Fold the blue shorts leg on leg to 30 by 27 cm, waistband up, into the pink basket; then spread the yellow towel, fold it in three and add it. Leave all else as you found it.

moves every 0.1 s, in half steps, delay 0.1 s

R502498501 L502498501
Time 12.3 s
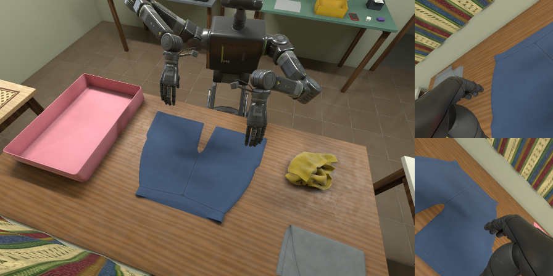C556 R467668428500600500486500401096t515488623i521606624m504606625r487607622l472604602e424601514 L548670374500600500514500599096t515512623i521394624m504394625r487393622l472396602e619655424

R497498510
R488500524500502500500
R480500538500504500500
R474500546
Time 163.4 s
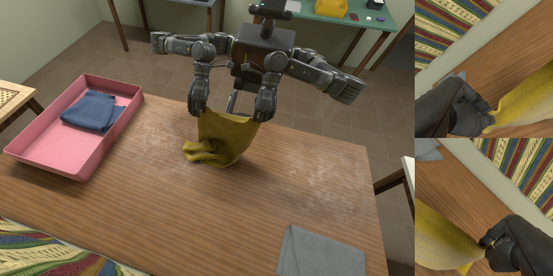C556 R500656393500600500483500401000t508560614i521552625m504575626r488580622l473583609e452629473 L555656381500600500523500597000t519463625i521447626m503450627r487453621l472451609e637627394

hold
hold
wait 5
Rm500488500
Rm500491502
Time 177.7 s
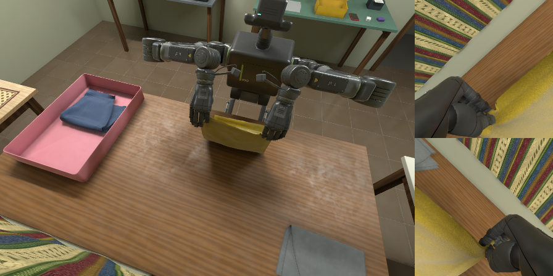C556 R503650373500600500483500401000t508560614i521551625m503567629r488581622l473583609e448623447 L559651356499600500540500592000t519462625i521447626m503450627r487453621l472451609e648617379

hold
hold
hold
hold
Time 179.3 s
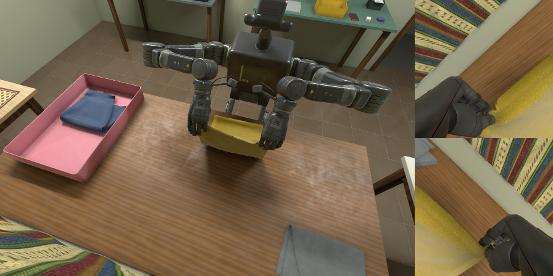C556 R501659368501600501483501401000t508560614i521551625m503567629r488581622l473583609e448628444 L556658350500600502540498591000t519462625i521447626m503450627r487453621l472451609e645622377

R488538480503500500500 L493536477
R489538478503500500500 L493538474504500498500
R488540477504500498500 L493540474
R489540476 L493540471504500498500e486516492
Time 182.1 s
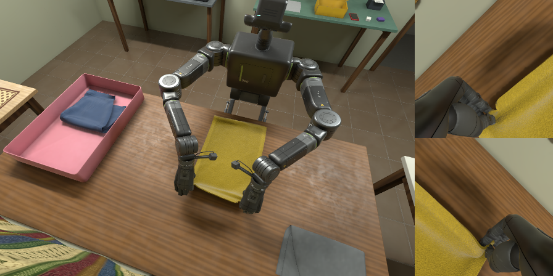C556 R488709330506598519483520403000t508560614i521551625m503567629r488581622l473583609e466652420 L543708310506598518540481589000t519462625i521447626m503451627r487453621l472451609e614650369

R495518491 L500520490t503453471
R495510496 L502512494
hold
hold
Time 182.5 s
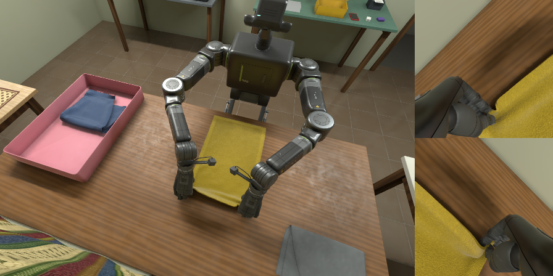C556 R487712327506598520483521404000t508560614i521551625m503567629r488581622l473583609e468654418 L542711307506598520540480589000t519462625i521447626m503451627r487453621l472451609e612652369

R496500502t512513492i498483492m501489496r500494501l499493501 L503500500
R496500499t510467511i499512501m501493495r500482500l499484501 Lt501461478i498523489m502509493r499495501l499496501
Rt512454511i499521500m501499495r500488500l500488500 L501502498t498486493i500502497m501492498r499485502l498484502
R497498500t515442509i498526499m501506494r500500499l501500499 L503502500t496514500i500482500m501478499r499475501l499476501
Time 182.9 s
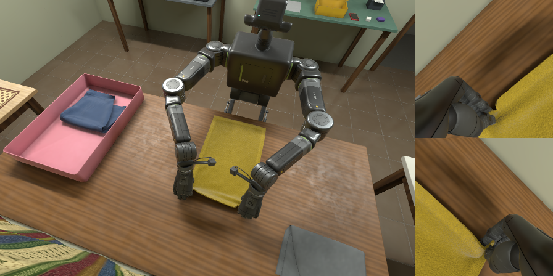C556 R487712327506598520483521404005t511542622i521559625m504564626r487567622l472570610e469654418 L542711307506598519540480589000t520461625i521445627m504448626r487448622l471446610e611652369

R498498499t513453500i498529497m501514496r500511500l501510499 L500500500t495524500i500477499m500474500r500474500l501477499
R501496498t499490499i500511500m500512500l500509500 L500498500t495527500i499477498m500479499r501484499
R501496498t495508500i501502502m500507502r500505500 L500498500t498515499i500488498m500490499r501492499l502491499
R501496498t495515501i501495502 L500498500t500504500i500497500
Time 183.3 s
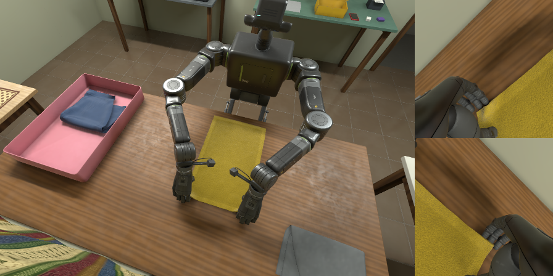C556 R486712326506598520483521404061t520504624i520582624m504577623r487577622l473579609e469654418 L542712306506598520540480589046t515484624i521423625m504423625r487424622l472424609e610652369

R500496497 L498496499t500499500m500501500
R501496498t498504500 Li500502501
R500496497 L500498500t500498500
L500498500t500499500
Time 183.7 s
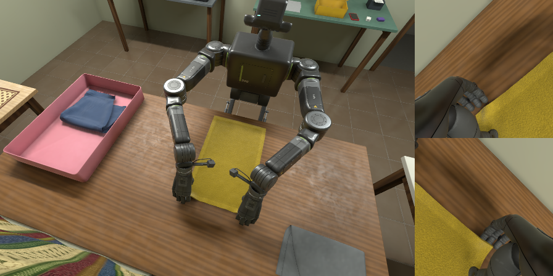C556 R486712325506598520483521404047t516516625i521578625m504578625r487578622l472580609e470654417 L542712306506598520540480589047t515484624i521423626m504423625r487423622l473420610e609652369

R498496499 L501498498
R500496500 L501496498
L500496500
hold
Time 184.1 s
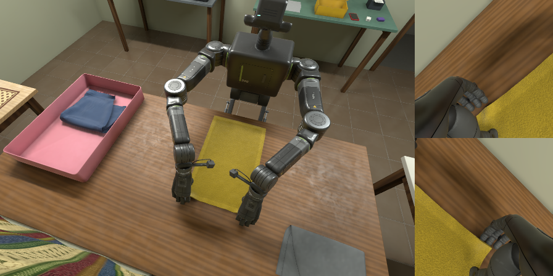C556 R486712325506598520483521404047t515516625i521578625m504578625r487578622l472580609e471654416 L542711305506598520540480589046t515484624i521423626m504423625r487423622l473420610e608652369

hold
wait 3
R500488500 L502488501
R500476500497500500500 L502476501497500500500
R501464498494500501500 L502464501496500502500
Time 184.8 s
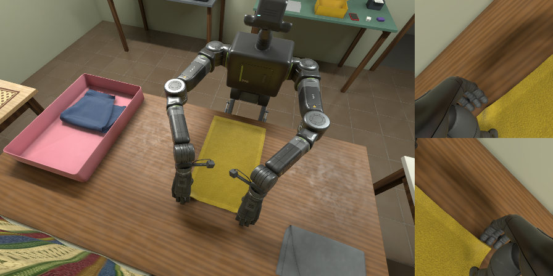C556 R486710324506598519483520403047t515516625i521578625m504578625r487578622l472580609e471653416 L542710305506598519540480589046t515484624i521423626m504423625r487423622l473420610e608651369

R500458500493500502500 L503460503493500502500
R500456500495500503500 L500456503493500502500e508474499
R500458500495500503500e499476502 L500458503493500502500
R501462498496500502500 L500462500
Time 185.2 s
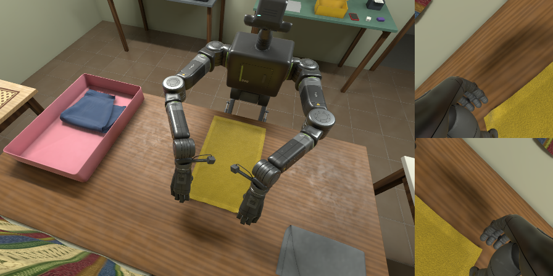C556 R485702324505599515483516403047t515516625i521578625m504578625r487578622l472580609e469649417 L542702304505599515540484590046t515484624i521423626m504423625r487423622l473420610e611647369

R500468500494500501500 L502468501496500502500
R502480501 L500480503
hold
R500496503
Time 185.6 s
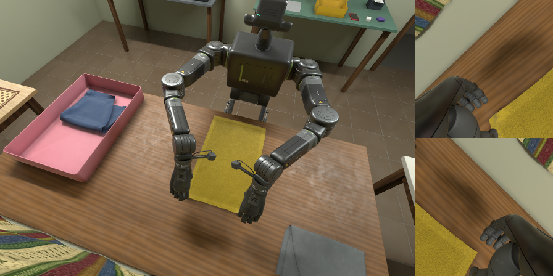C556 R485698323504599513483514402047t515516625i521578625m504578625r487578622l472580609e468647418 L542698304504599513540486590046t515484624i521423626m504423625r487423622l473420610e612645369

L502498501
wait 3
R500498503
hold
hold
R503504503499502502500 L502504504499498502500
R506510502496504502500 L503510505496498502500
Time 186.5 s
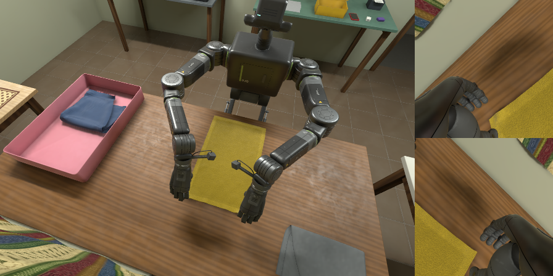C556 R485698323504599513483513402047t515516625i521578625m504578625r487578622l472580609e468647418 L541699304504599513540487591046t515484624i521423626m504423625r487423622l473420610e612645369

R509518502495504503500 L506518505494498501500
R510520500493506502500 L507520503493496502500
R510522500493506502500 L505522504493496502500
R509524502492508504500 L503526505490496502500
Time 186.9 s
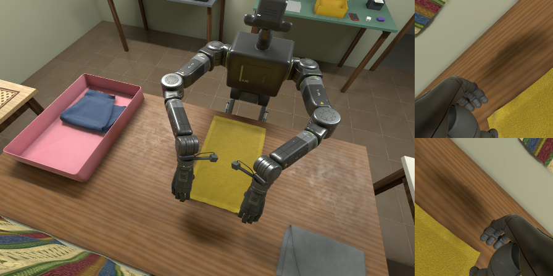C556 R487703323503600509479509403047t515516625i521578625m504578625r487578622l472580609e467649419 L542703304503600509538491592046t515484624i521423626m504423625r487423622l473420610e616647369

R507528503492508504500 L503528505490496502500
R507530503492506504500 L505530504490496502500
R505528504493504502500 L502528504
R503528503 L502528504
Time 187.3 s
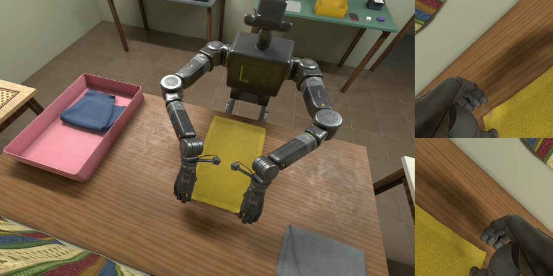C556 R488709323501600504475504403047t515516625i521578625m504578625r487578622l472580609e466652420 L543709305501600503536497593046t515484624i521423626m504423625r487423622l473420610e618649368

R500526503 L502526504500498500500
R502524501 L500524503
R499518502e507506495 L502518501
R500516503 L502514501
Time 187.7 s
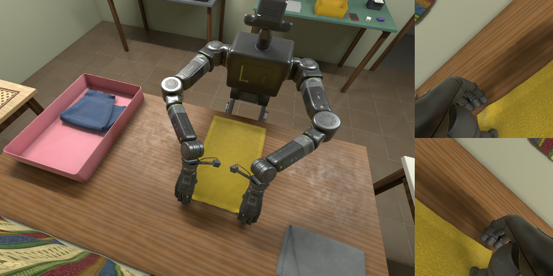C556 R488713323501600503474503403047t515516625i521578625m504578625r487578622l472580609e466654420 L543713305501600503536496593046t515484624i521423626m504423625r487423622l473420610e618651368

L502508501
hold
R500502503
hold
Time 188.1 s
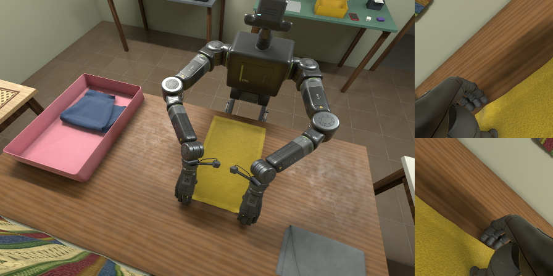C556 R488715323501600503474503403047t515517624i521578625m504578625r487578622l472580609e467654419 L543715305501600503535497593046t515484624i521423626m504423625r487423622l473420610e617653369

hold
R502502504t500505500i500495500m500495500r500495500l500496500 L502502504t500495500i500505500m500504500r500505500l500503500
R502502507 L502502507
Rr500495500l500496500 L502502510i500506500m500505500r500505500l500503500
R501502508t500505500i500495500m500495500r500495500l500496500 L505502509t500496500i500506500m500504500r500505500l500503500
R501502508i500496500r500495500l500495500 L505502509t500496500i500506500m500504500r500505500l500503500
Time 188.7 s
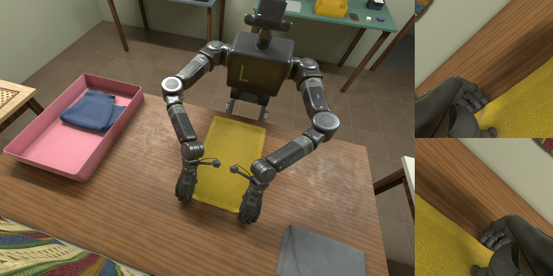C556 R488715324501600503474503403039t515519625i521573625m504573625r487573622l472575609e466654420 L543715306501600503535497593038t514480624i521427626m504427625r487428622l473424610e618652368

R501502508t500505500i500496500m500495500r500495500 L505502509t500496500i500506499m500504500r500505500l500503500e503494500
R501502508t500505500i500495500m500495500r500495500l500495500 L504502508t500496500i500506499m500504500r500505500l500504500
R501502508t500505500m500495500r500495500l500495500 L504502508t500497500i500506500m500504500r500505500l500504500
R502502510t500505500i500495500m500495500r500495500l500495500 L504500508t500497500m500504500r500505500l500504500
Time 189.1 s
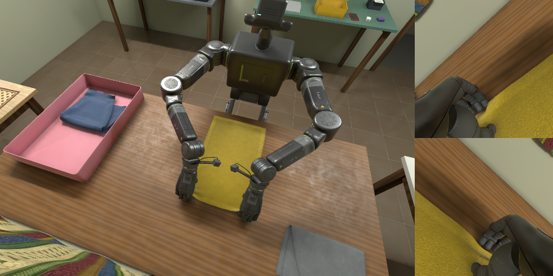C556 R488715325501600503474503403028t515524625i521567625m504567625r487566622l472570609e465654421 L543715307501600503535497593027t515475624i521434625m504432625r487434622l473428610e619651368

Rt500505500i500495500m500495500r500495500l500494500 L504500508t500497500i500504500m500504500r500505500l500505500
R502502507t500505500i500495500m500495500r500495500l500494500 L504502508t500497501i500506500m500504501r500505500l500505500
R501502508t500505500i500495500m500495500r500495500l500494500 L504502508t500497501i500506500m500504501r500505500l500506500
R502502510t500506500i500495500m500495500r500494500l500494500 L504502508t500497500i500506500m500505500r500506500l500506500
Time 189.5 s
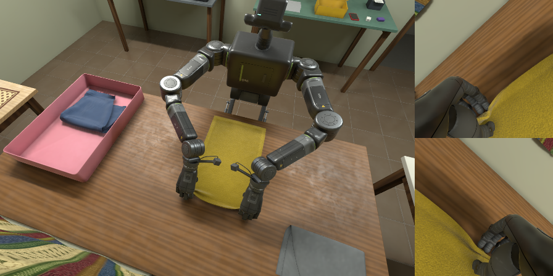C556 R489715326501600503474503403018t515529625i521562625m504561625r487560622l472562609e464654421 L544715308501600503535497593017t515471624i521439626m504437626r487440622l472434610e620651368

R501502508t500506500i500495500m500495500r500494500l501494500 L504502508t500495500i500507499m500506499r500506500l500506500
R501502508t500506500i500495500m500495500r500494500l501494500 L505502509t500495500i500508499m500506499r500506500l500506500
R501504508t500507500i500494500m500495500r500494500l500494500 Li500508499m500505500r500506500l500506500
Rt500508500i500494500m500494500r500494500l500494500 L505502507t500494500i500504499m500505500r500506500l500506500
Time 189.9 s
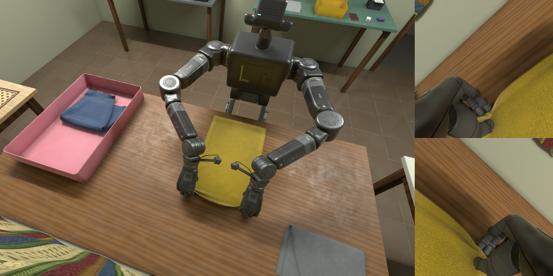C556 R489714327501600503474503403008t515534625i521557626m504556626r487553622l473555610e464654422 L544715309501600503535497593010t515467625i522442627m504444625r487447622l472441610e621651368

Rt500508499i500493499m500494499r500495500l500495500 Lt500498499m500505499l500506500
Rt500503499i500491498m500493499 Lm500506499r500503499l500506500
Rt500505499i500495499m500495499 Lm500507499l500505499
Rt502524492i499487495m500494497
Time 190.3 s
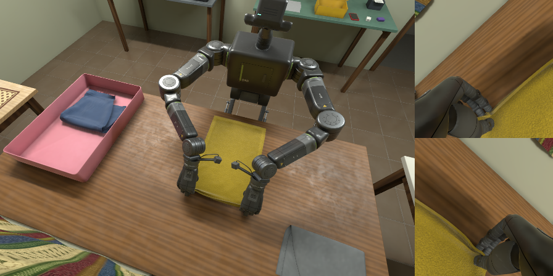C556 R489714327501600503474503403004t515534626i521554627m504552627r487547622l472549610e463654422 L544715309501600503535497593007t515467625i522444626m504447626r487453622l472449610e622651368

Rt504541481i498479490m500490494 Lt500497500i499504499m500502499
Rt507552469i497472485m501486491 Lt501480494i499512496m501505497
Rt507550470 Lt503465484i498521491m501510494
Lt506455474i498526487m501515492
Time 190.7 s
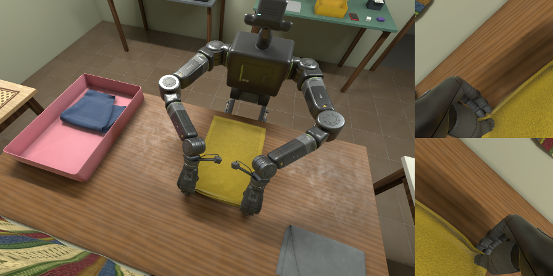C556 R489714328501600503474503403000t515537625i521554626m503552626r487547622l472549610e463654422 L544715309501600503536497593003t516465624i521446626m504448626r487453621l472451609e622651368

Rm502486492
hold
Li498527486
hold
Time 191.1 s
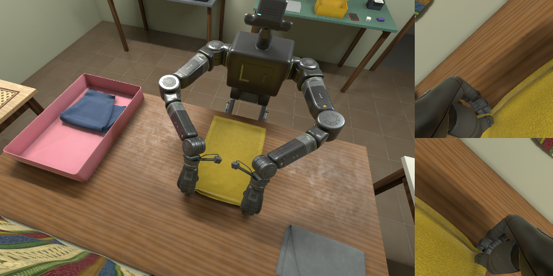C556 R489714328501600503474503403000t515538625i521554626m503552626r487547622l472549610e463654422 L545715309501600503535497593000t517462624i521446626m507448626r487453621l472451609e622651368

R499498504499500502500 L502498504499500502500
R501488506496500502500 L502488507496500502500
R502478510490500502500 L502476510490500502500m498515491
R503466512486500504500 L504466514488500503500
R505460517483500505500 L507462516485500506500
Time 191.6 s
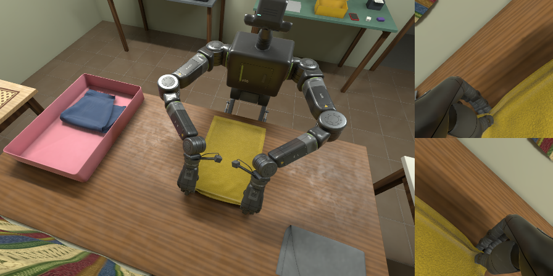C556 R489712328500600499474499403000t515538625i521554627m503552626r487547622l472549610e461653424 L544712310500600499536501593000t516462623i521445626m505448626r487453621l472451609e625649368

R506462518482500506500 L508462519482500506500t505459475i498528486m501515492
R505468519482500506500e479486519 L508466519482500506500
R505470519482500506500 L508470519482500506500t505459475e526486503
R505472519482500506500 L508474519482500506500t505458475i498529486
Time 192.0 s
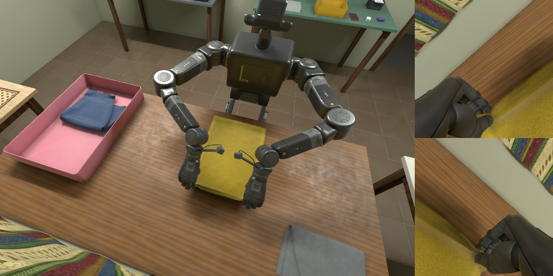C556 R490705331496599487475487404000t515538625i522554627m503552626r487547622l472549610e456650429 L546705313496599488535513593000t516462623i521445626m504449626r487453621l472451609e631646369

R507478521483500505500 L508476519482500506500m501515492
R508484519486500504500 L508482519485500503500
R505488517489500504500 L507488516488500503500
R504490511492500504500 L504492511t505457474m501516491
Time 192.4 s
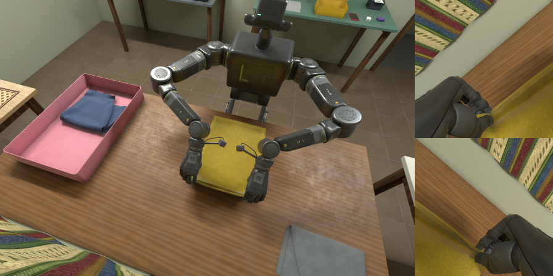C556 R491701334493597477475476406000t515539625i522555627m503553626r487547622l472549610e453650432 L547701316492597476535525590000t516462624i521446627m505449626r487453621l472451609e635646370

R502494507 L502496507496500502500i498529485
hold
L502498501
Li497530485
